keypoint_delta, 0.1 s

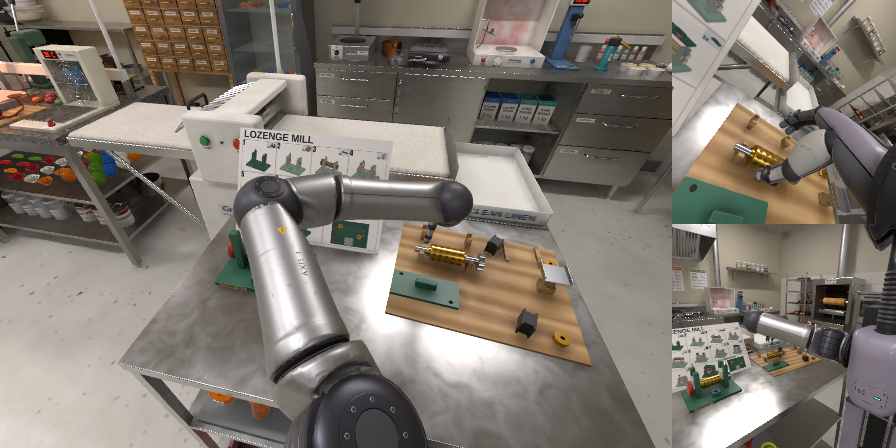R 223 454 526, -3 98 18, 52 -14 84, 64, tips 12 1 105, 20 77 105, 5 77 105, -8 33 55. Base. Head -78 40. Camera 602, 0 64 76, 100 0 0

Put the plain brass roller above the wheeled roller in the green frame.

R539527507531501493499499498t500501500i500500500m500500500r500500500 B500500500
